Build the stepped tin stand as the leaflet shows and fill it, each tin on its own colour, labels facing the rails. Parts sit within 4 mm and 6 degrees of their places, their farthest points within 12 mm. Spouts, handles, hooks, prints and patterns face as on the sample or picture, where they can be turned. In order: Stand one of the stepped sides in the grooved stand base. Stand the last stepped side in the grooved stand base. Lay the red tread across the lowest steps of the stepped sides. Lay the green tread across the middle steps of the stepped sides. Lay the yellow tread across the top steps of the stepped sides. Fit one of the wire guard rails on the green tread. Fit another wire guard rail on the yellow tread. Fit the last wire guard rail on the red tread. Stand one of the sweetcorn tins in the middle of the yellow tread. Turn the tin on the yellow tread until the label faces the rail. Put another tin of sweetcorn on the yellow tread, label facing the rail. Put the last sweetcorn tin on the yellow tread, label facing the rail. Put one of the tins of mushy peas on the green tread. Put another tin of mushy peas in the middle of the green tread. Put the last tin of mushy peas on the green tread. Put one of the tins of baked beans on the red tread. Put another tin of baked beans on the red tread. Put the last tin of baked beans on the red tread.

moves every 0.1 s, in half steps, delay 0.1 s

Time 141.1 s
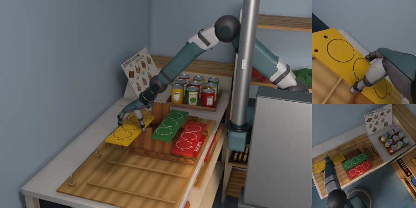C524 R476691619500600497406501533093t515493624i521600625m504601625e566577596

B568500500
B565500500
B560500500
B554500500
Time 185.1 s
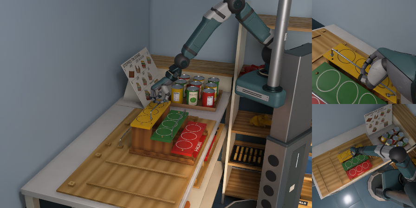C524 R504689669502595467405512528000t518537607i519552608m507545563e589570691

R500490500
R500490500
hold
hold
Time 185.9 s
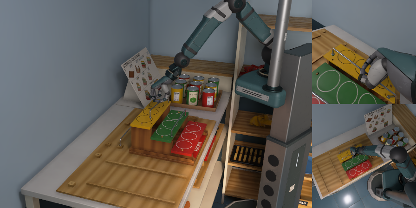C524 R504688669503595469404511526000t518537607i519552608m507545563e589570691

R500512500502496501500
R500512500
R502512501
R503510499
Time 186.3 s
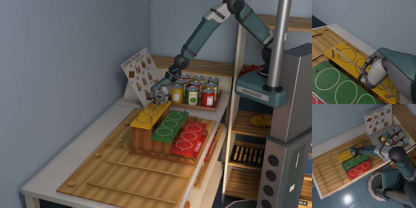C524 R504690669503595470403511524000t518537607i519552608m507545563e588571691

R503510499
R503512499
R503516499t501507496
R503518499t500508495i501494496
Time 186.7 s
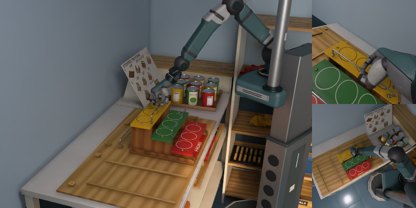C524 R504692668503595470403511524000t518537607i519552608m507545563e586573690

R503516499t501509495
R503512499i502493496
Rt501510495i502491495
R500510500t500511495i501490494
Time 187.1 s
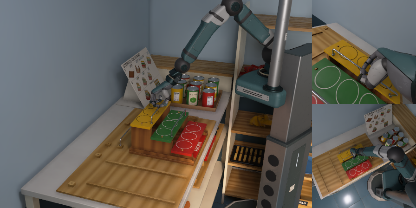C524 R505694668503595470403510524000t519538605i522552608m507545563e586573690

Ri500489493
Rt500508497i501492495
Rt501503499i501497499
R500506500t501499500i501501500
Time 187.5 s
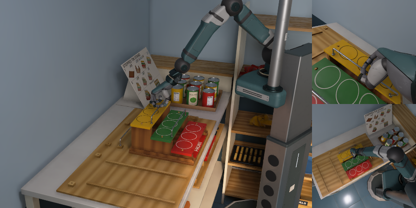C524 R504694668503595470403510523000t518538605i519552608m507545563e586573690

R500504500t500497500i500503500
R500502500t500495501i500505500
R500498500t499493500i499512500m500499505
R502490501499502502500t499491501i499509500m500498507
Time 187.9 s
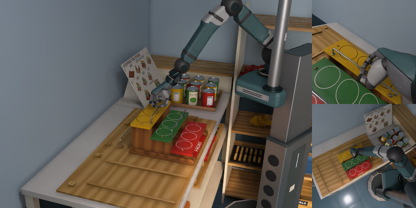C524 R504694668503595470403511524001t519534605i520556608m507545563e586573690

R502472501t499497501m500498507
R495460502500500500500t499501501i499500500m500500506
R463472511503500493500
R429498520504502484500m499501503
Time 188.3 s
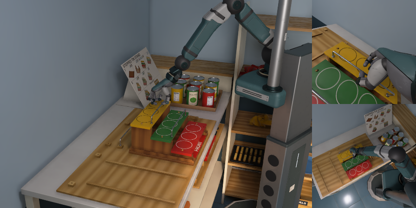C524 R503689669503595470403511524008t518530606i518563608m507543572e588571691

R404516527507504479500
R396524531507502479500m500500501
R400530532506502481500
R405542530503502482500
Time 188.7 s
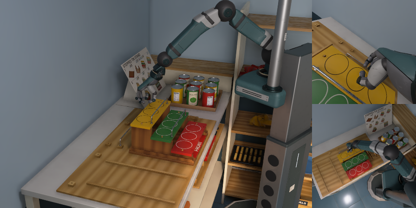C524 R484692674517595474407524526007t517531606i518563608m506543574e574588693

R418562526502502484500
R432580522503502488500
R457592515500502494500
R475596509501502498500
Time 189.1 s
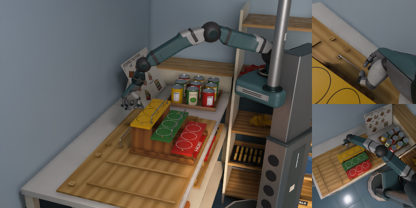C524 R469706679528593476410534528007t517531606i518563608m506543574e562615694

R488584504500500500500
R496564500
R500534500
R500512500
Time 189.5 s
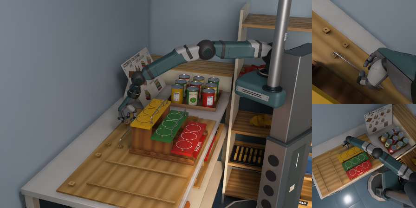C524 R467722680529593476411536528007t517531606i518563608m506543574e560629694

hold
hold
R499518502
R499534502
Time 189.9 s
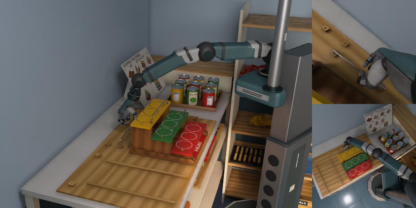C524 R467723680529593476411535529007t517531606i518563608m506543574e560631694

R502540501
R500528500
R500514500
hold
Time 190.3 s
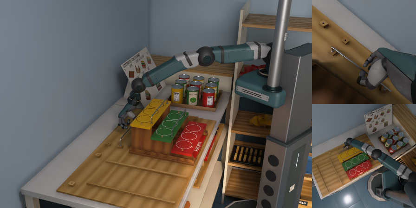C524 R467730680529593476411535529007t517531606i518563608m506543574e560637694

hold
Rt500505500i500495500
hold
Ri500495500
Ri500495500
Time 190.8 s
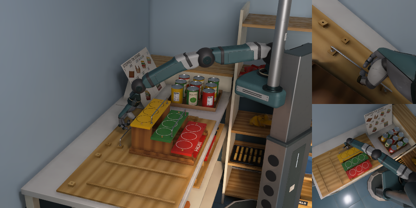C524 R467730680529593476411535529001t517535606i518559608m506543574e560637694

Rt500501500i501495500
Rt500501500i501495500
Rt500499499i500499499
Rt501503498i501496498m500500499
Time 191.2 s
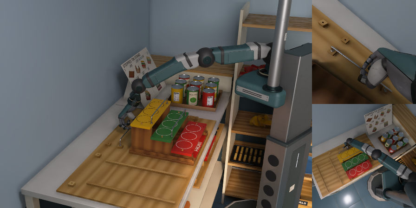C524 R467730680529593476411535529000t517536606i519553608m506543574e560637694

Rt500503500i500498500m499500500
Rt500499500i500500501
Rt500503498i500497498m500500499
Rt501507496i501493495m501500497
Rt501511495i502490494
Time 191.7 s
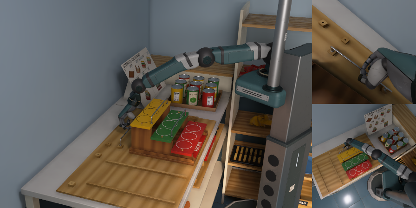C524 R467730680529593476411535529000t518537606i519553608m506543573e560637694

Rm500500497
Rm500500497
Ri502490493m500500497
Rm500500497
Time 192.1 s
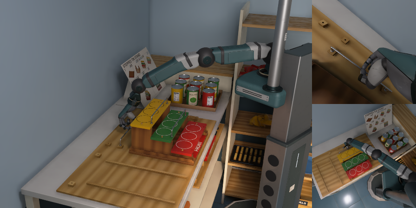C524 R467730680528593476411535529000t517537606i519553608m507543569e560637694

Rm500500497
hold
Rm500500497
hold
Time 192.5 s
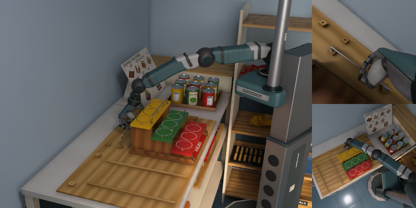C524 R467730680528593476411535529000t518537606i520553608m507543566e560637694

hold
R500480500m500501499
R500456500
R500442500
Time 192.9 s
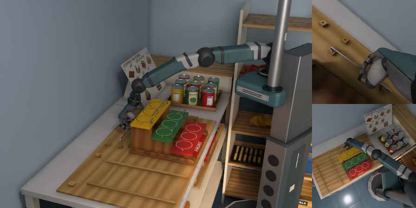C524 R467728681529593476411535529000t518537606i520553608m507544563e560633694

R501438498
R500440500
R500440500
R502442501
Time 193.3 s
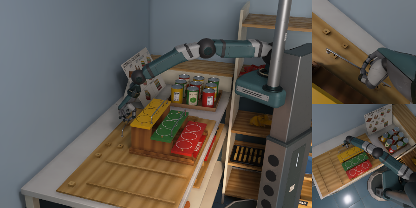C524 R467715680528593476411535529000t518537606i520553608m507544563e561622694

R502440501
R502440501
R500440500
R502440501
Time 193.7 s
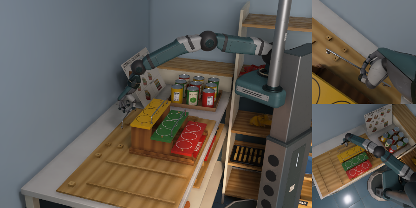C524 R467703680528593476411535529000t518537606i520553608m507544563e563613695

R505438498
R515436495
R525434493
R539436490
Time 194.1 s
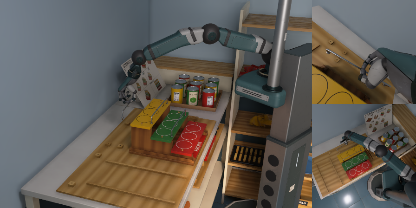C524 R469690680528593476411535528000t518537606i520553608m507544563e566602694

R552442485498500499500
R568452478
R578460474498500499500
R588470470
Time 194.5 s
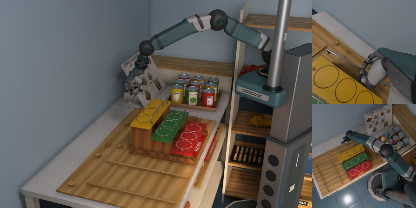C524 R481679676528593475411535528000t518537606i520553608m507544563e576584693

R595480468497500497500
R603488467497500497500
R603492465
R605494466497500497500t502511494m500501499
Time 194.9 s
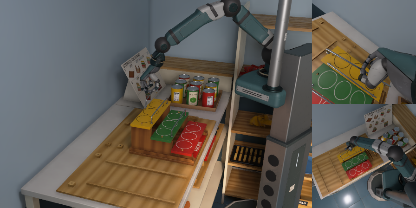C524 R501675669528592473411536528000t518537606i520553608m507544563e590569691

R605496466497500497500
R603498465497500497500
R601500464497500497500
R601506466497500497500
